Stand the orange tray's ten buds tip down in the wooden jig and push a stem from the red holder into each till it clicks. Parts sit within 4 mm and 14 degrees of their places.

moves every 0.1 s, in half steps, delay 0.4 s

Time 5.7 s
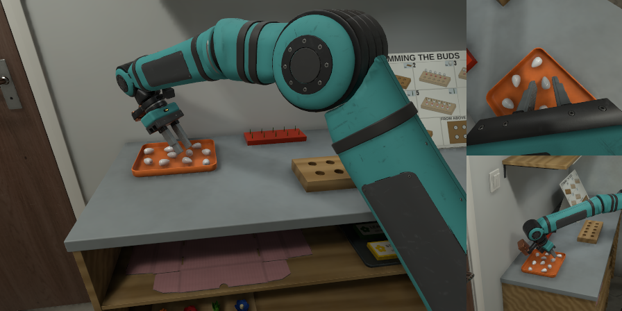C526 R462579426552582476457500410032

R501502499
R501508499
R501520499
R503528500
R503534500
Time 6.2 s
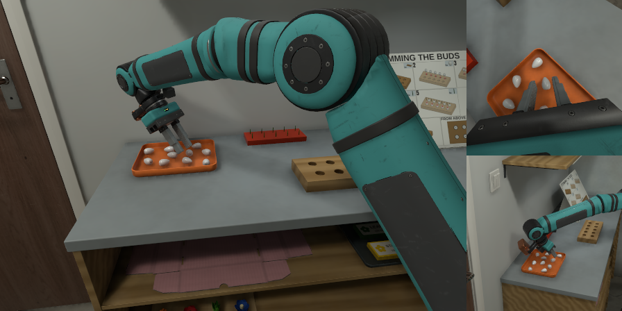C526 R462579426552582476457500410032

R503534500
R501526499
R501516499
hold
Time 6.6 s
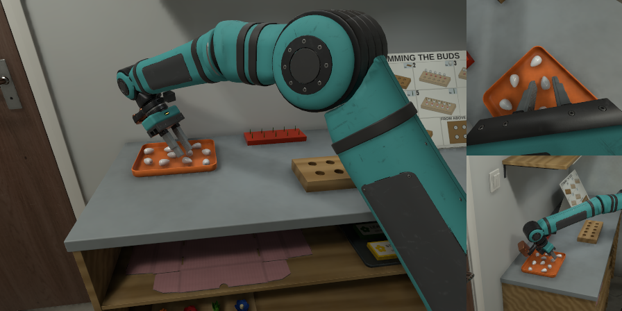C526 R462583426552582476457500410032

hold
hold
R501498499500500500482
hold
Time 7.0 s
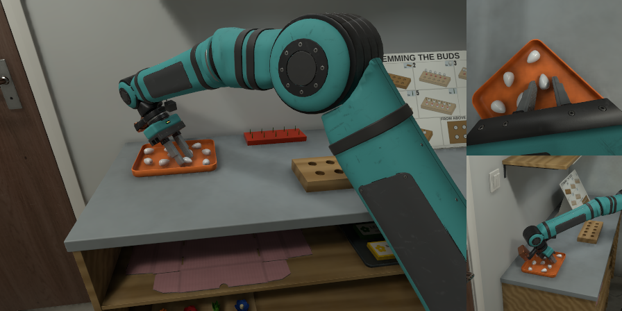C526 R462588426552582476457500410032

hold
hold
hold
hold
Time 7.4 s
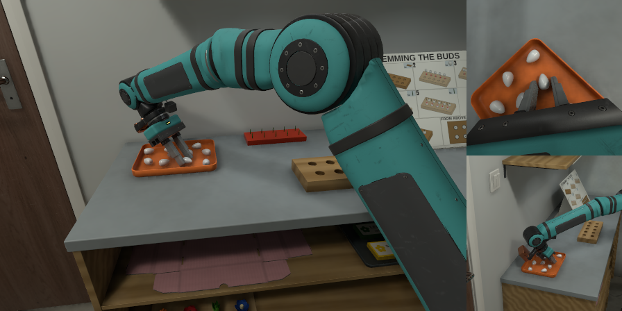C526 R462588426552582476457500410020

R504486499
R507472499
R523452498501502504500
R545442496504506507500
R584440492509512519500
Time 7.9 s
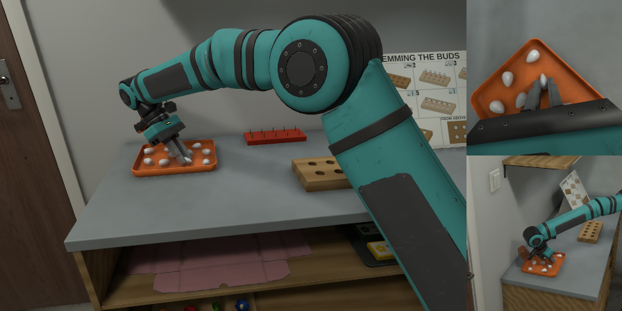C526 R462588426552582476457500410015

R615446491515516527500
R634454490521520536500
R638462489524522539500
R640470488526524539500
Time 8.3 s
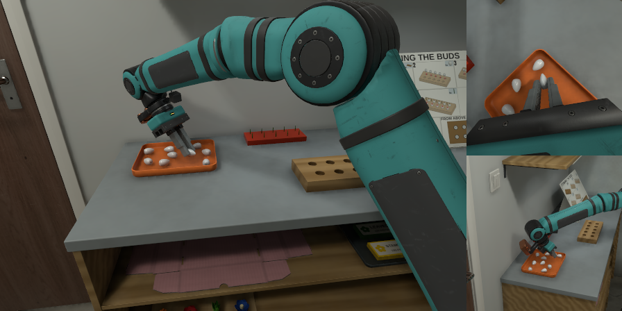C526 R467580426549584476455500411015

R642474489528524539500
R643478489532524539500
R643480489533524538500
R643484487534524536500
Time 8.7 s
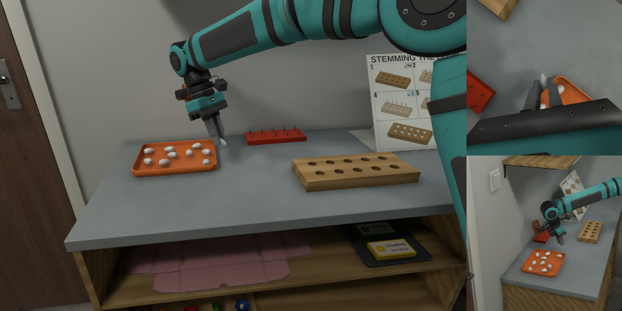C526 R491573424527595482444500417015

R643486489536524534500
R644488488537526534500
R643490489538526532500
R644492487541526529500
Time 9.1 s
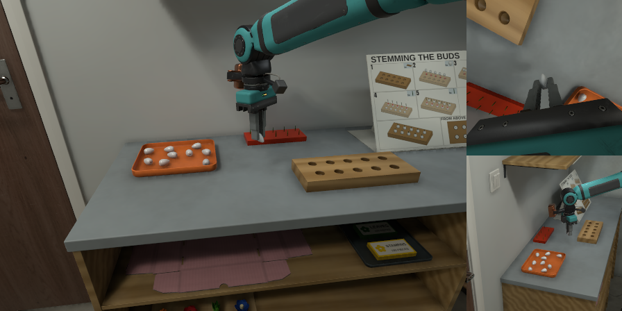C526 R516569422501600499432500427015

R641496489541524527500
R642498488543524525500
R642502490542524524500
R644504489542526522500
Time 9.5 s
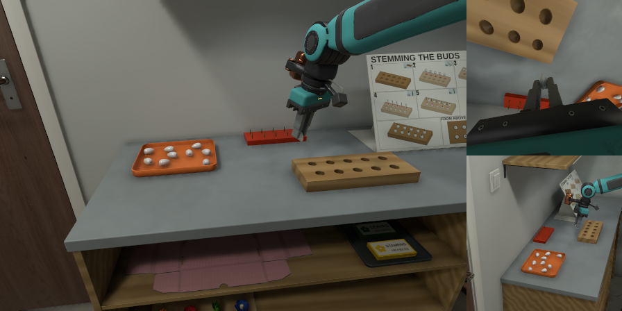C526 R543568420481596523421499439015

R640510490541524518500
R629516490537522515500
R610522492530518511500
R579526495519512505500
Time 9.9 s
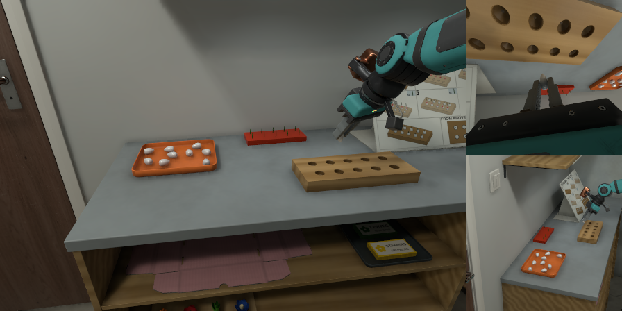C526 R568568418471582550413499451015

R548524496
R521516498
R507506500501500498500
hold
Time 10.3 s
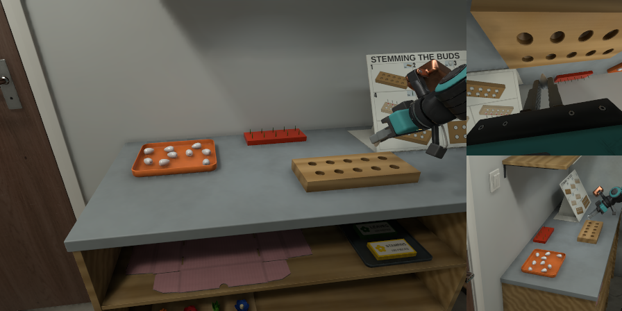C526 R591571416471566570407499463015

hold
hold
R501498498
R501500498
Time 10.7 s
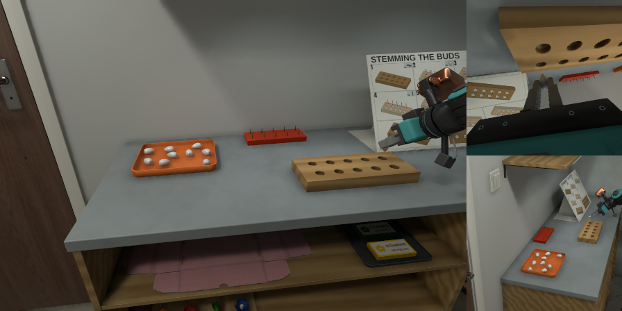C526 R595574416473564571407500464015

R501502498
R499506497
R499514497
R499520497
R498526499
R498526499
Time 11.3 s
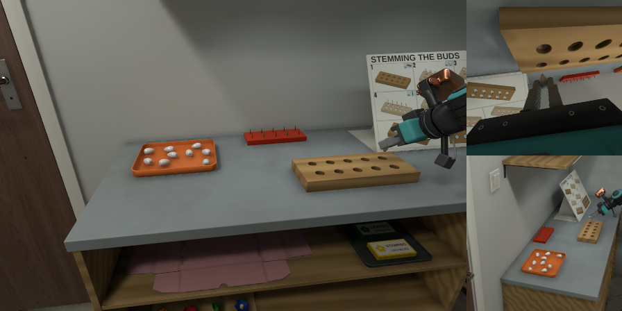C526 R595575416473564571407500464015

R500520500
R501512498500500500513
R501506498
hold
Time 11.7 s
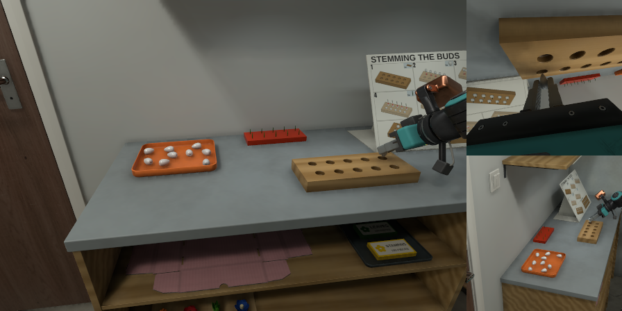C526 R595579416473564571407500464015

hold
hold
hold
hold
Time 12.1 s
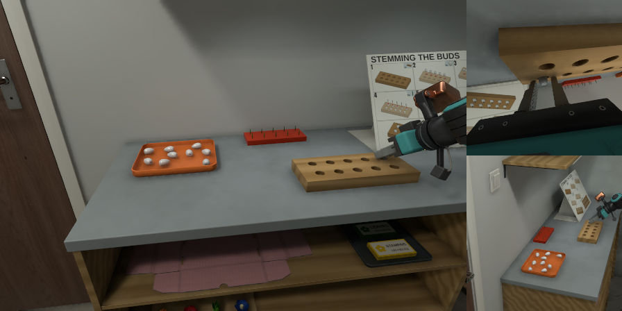C526 R595581416473564571407500464028

hold
R498498496
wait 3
R501486498
R497472498
R478456500497496501500
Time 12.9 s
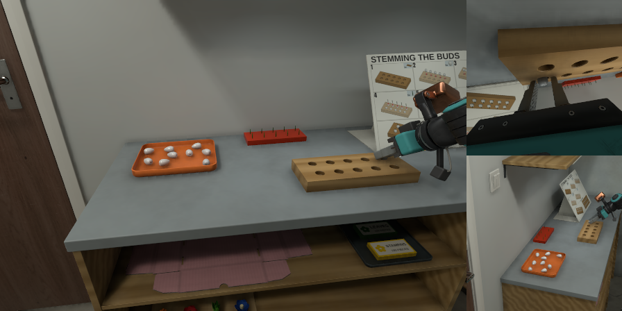C526 R594581416473564571407500464028

R453450501492490497503
R414450503483476493500
R385458505475464487500
R365468505468456482500
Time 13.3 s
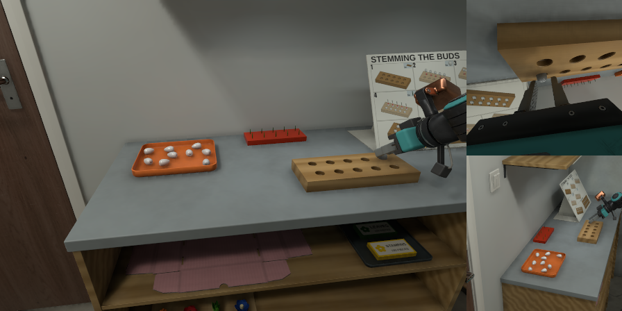C526 R594579416473564571407500464028

R360478507467450477500
R357482506466448474500
R356486505468446471500
R354490505470446469500
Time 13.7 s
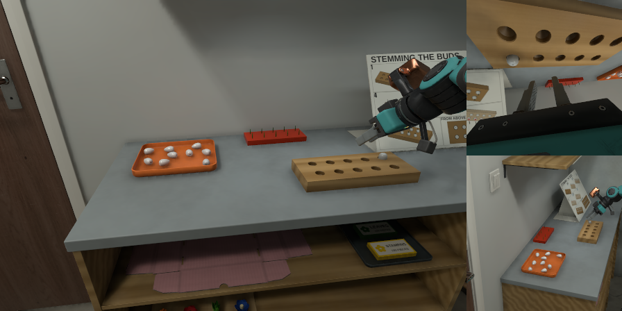C526 R578571417466574559414501450031

R355494503472444466500
R353496505474444464500
R353498505479444463500
R354500506482444461500
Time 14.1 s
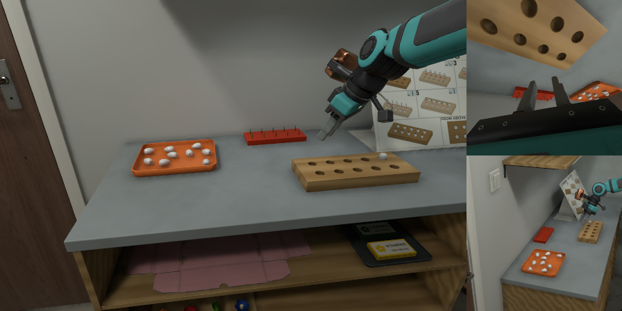C526 R552568419467589531434501425031

R354502506486444459500
R354504505490444457500
R354506505494446457500
R356508503498446458500
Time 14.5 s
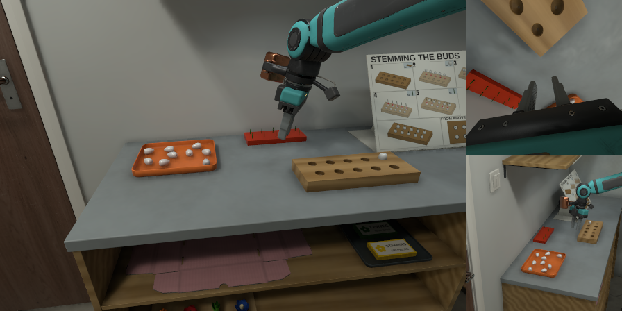C526 R526567420483598508463501407031

R357510505501448456500
R357510506505448458500
R358514507507448458500
R360518506512448460500
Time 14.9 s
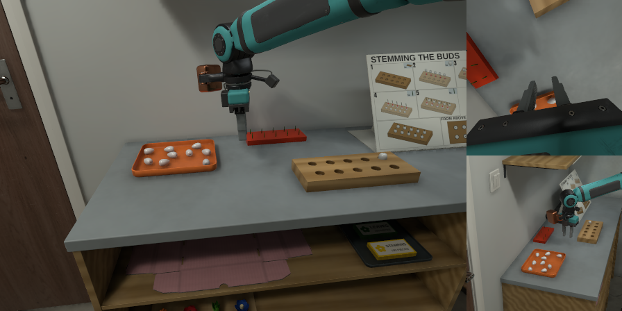C526 R500568421510599501498501400031

R362522507514452464500
R372526506516456469500
R388528505515464475500
R421530502510476485500
